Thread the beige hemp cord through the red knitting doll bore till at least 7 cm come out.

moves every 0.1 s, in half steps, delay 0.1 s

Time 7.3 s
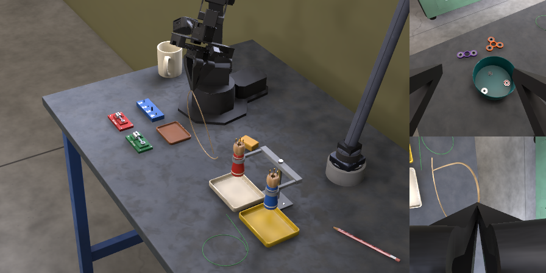C535 R495698578481591462415466461000 L619708454420560490494508599066

R572460540481468514500
R567476540481468514500
R559480537482470512500
R551478532482472509500
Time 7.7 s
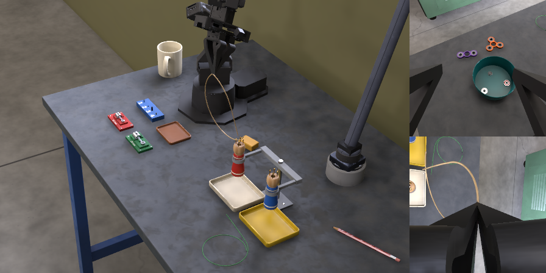C535 R506692583482586452425457449000 L619708454420560490494508599066

R541480525484476509500
R532480521486478507500
R524480518487482506500
R517480514488486504500
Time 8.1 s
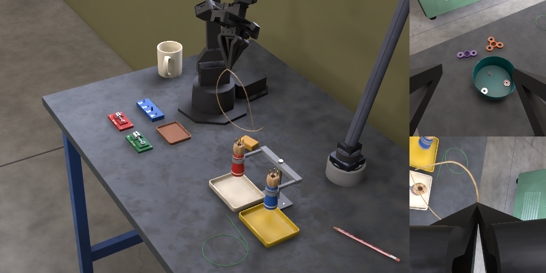C535 R513691587486582445435450443000 L619708454420560490494508599066

R512482511489490502500
hold
hold
hold
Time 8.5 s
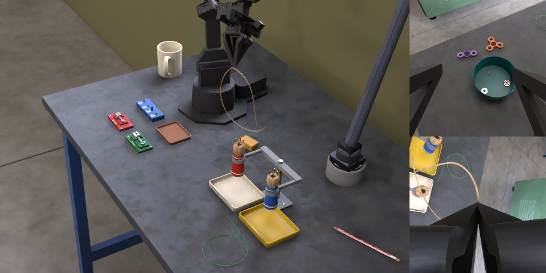C535 R516691588488580442439448441000 L619708454420560490494508599066

hold
hold
hold
hold
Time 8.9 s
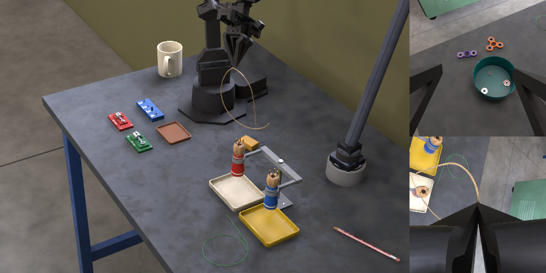C535 R516691588488580441439447441000 L619708454420560490494508599066

hold
hold
hold
hold
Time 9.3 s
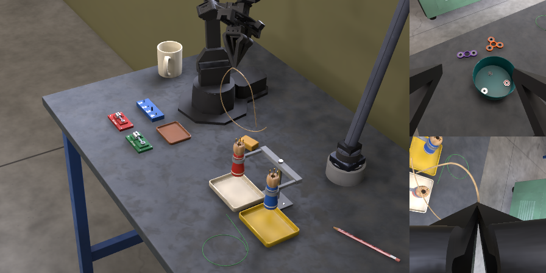C535 R516691588488580441439447441000 L619708454420560490494508599066

hold
hold
hold
hold
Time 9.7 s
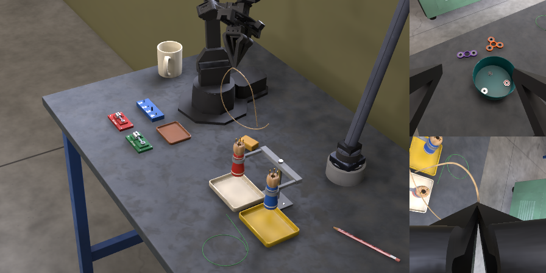C535 R516691588488580441439447441000 L619708454420560490494508599066

hold
hold
hold
hold
